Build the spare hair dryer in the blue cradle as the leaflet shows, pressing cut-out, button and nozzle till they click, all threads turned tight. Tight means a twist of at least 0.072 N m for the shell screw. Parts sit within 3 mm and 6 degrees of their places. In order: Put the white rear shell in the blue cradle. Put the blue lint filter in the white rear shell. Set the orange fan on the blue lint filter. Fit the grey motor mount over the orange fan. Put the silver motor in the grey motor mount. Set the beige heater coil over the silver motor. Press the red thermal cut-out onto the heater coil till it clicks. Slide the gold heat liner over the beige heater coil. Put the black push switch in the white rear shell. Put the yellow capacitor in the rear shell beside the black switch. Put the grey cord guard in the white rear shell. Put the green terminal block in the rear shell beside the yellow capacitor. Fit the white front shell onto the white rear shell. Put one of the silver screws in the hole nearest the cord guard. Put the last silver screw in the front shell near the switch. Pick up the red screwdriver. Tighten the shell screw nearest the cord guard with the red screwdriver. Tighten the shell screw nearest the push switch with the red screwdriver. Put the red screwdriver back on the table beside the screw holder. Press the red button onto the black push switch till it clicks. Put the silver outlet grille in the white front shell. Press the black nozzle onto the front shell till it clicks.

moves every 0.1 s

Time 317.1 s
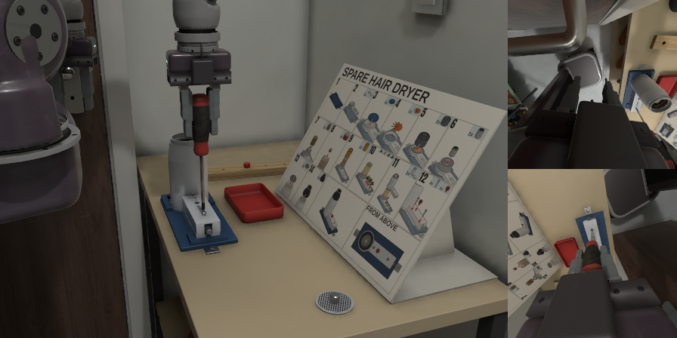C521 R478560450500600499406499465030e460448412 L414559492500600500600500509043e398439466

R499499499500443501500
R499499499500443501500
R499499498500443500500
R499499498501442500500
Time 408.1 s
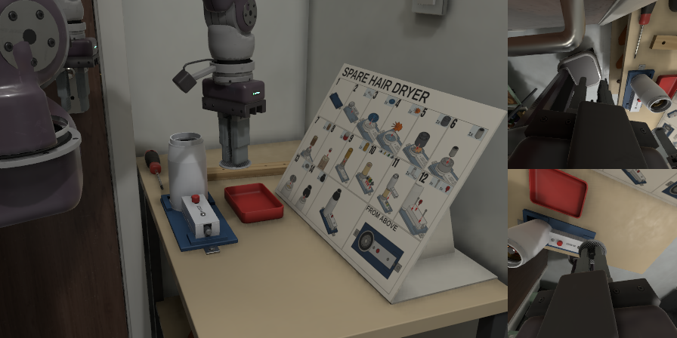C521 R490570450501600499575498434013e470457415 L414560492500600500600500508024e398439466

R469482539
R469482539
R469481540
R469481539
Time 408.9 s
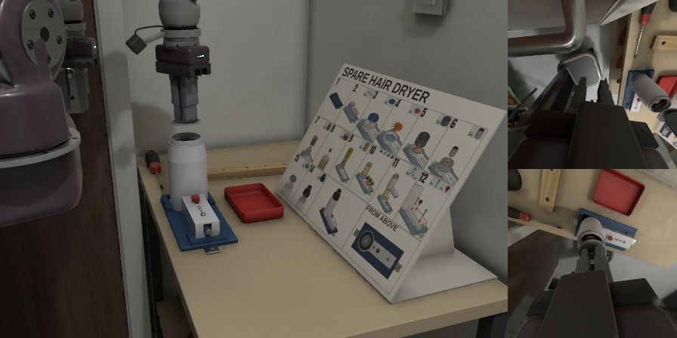C521 R468562480501600499575499434013e455460427 L414560492500600500600500508024e398439466

R497515503
R499510499
R500505499
hold
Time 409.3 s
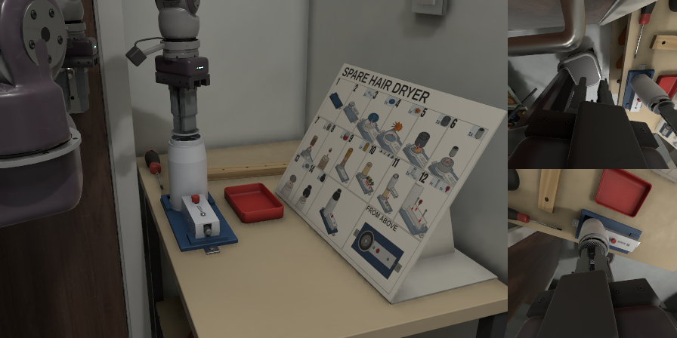C521 R468567480501600499575499434013e455463430 L414560492500600500600500508024e398439466

hold
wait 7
R500499497
hold
hold
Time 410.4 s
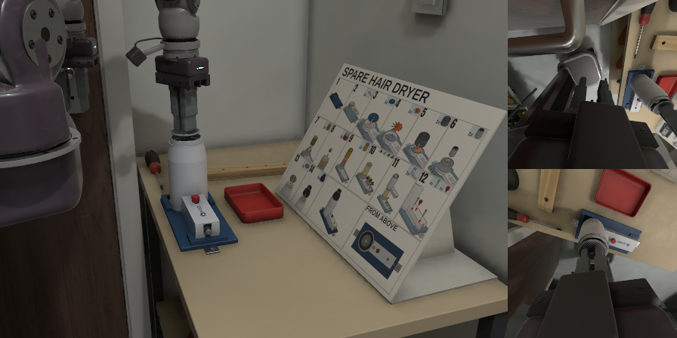C521 R468566480501600500575499434013e455463429 L414560492500600500600500508024e398439466

hold
R500502497
R500506496500500501500
R500507496
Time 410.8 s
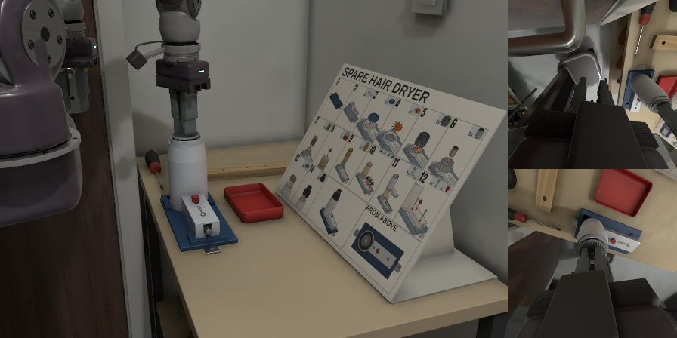C521 R468568479500600499575500434013e456464430 L414560492500600500600500508024e398439466

R500506498
R500506498
R500506498
R500504498
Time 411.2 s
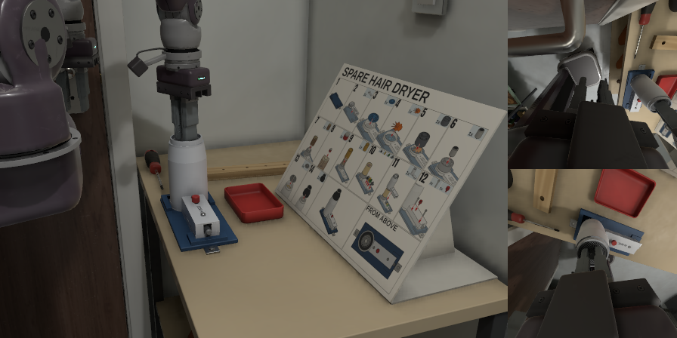C521 R468571479500600500575500434013e456465431 L414560492500600500600500508024e398439466

hold
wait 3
R500500498
R500500498500500500511
hold
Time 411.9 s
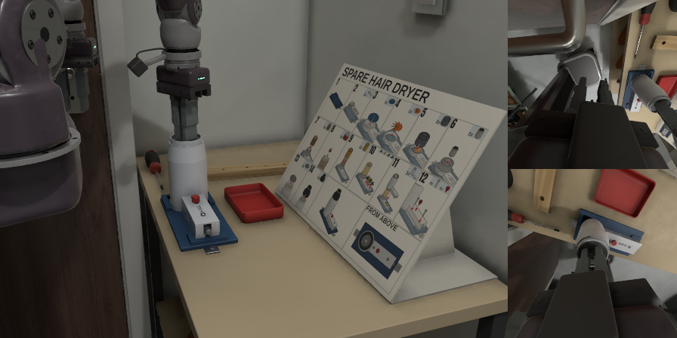C521 R468571479500600500575500434021e456465431 L414560492500600500600500508024e398439466

hold
hold
hold
hold
R500487499 L511502506501497501504
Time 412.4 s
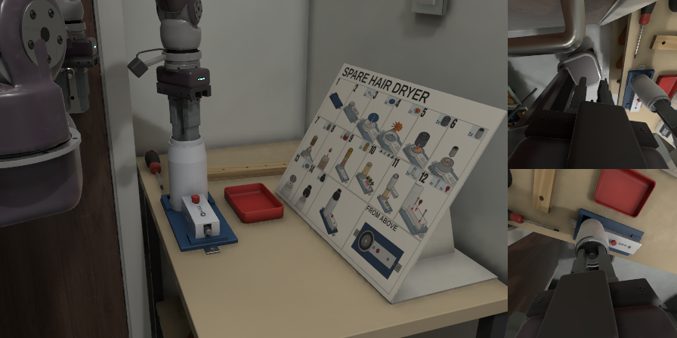C521 R468570479500600499575500434024e456465431 L414560492500600500600500509024e398439466

R501475498 L523506514502494501508
R507468492 L534509522504493500500
R515467484 L540511527504491500505
R525476474 L541511529504490501500
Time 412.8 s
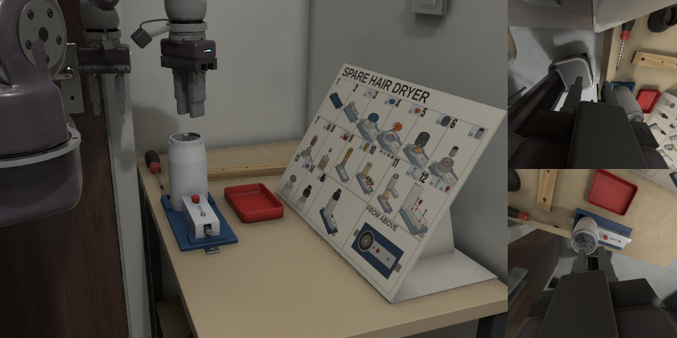C521 R473557474500600500575500434024e456458424 L429565503498600504598501521037e409444474

R533488466 L540511531505490500505
R537495463 L539512534505490500500
R537497462 L536512537505490500506
R537497462 L532511540505490501500
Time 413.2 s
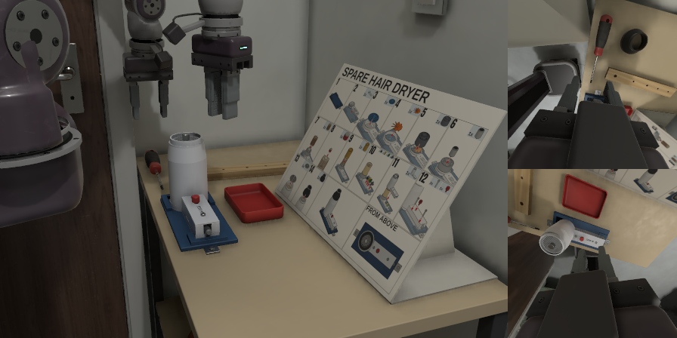C521 R489555459499600500575501434024e463452414 L445570519495599510593502536048e421454483

R537497462500500499500 L529511542505489501505
R537497462 L525512544506489501500
R537497462 L522512546506490501504
R537497462 L521514545505490501500
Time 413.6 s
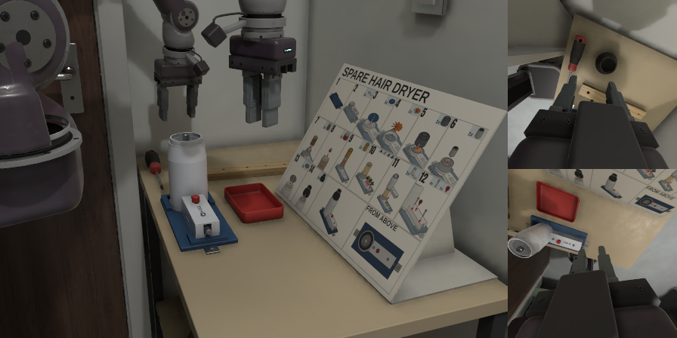C521 R505554443500600501575501434024e470450406 L456576538490598515586502551057e429467493

R537497462 L518518539504492501500
R537497462 L511522524503495500500
R536498463 L503523509
R532502466 L499515501
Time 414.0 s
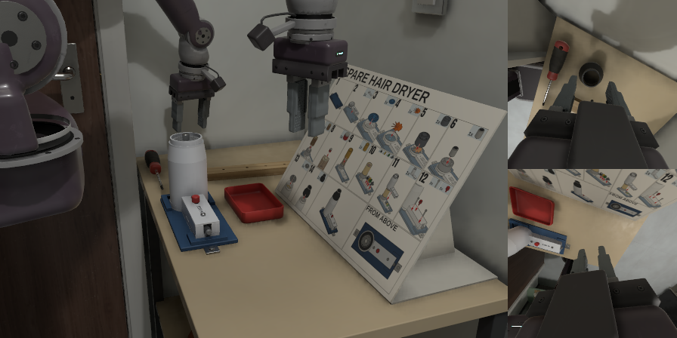C521 R521553428499600501575501434024e478449398 L460586547488598516583501556057e434480499

R526507472 L499506500
R516513482 L500501500501500500500
R508517492
R502511497
